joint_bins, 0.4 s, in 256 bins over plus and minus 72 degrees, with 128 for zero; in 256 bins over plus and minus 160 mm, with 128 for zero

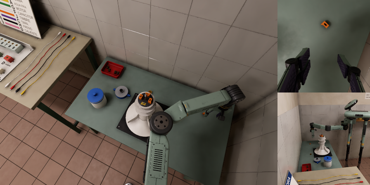R joints -54 94 89 74 86 92 122, 813 181 158, -1 -1 -100, 62 -79 0, 56. Torso joints 606. Base. Camera 295 160 1029, 25 40 -88, 82 -58 -3

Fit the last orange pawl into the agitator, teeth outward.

138 117 135 104 135 118 194 119 128 128 128 128
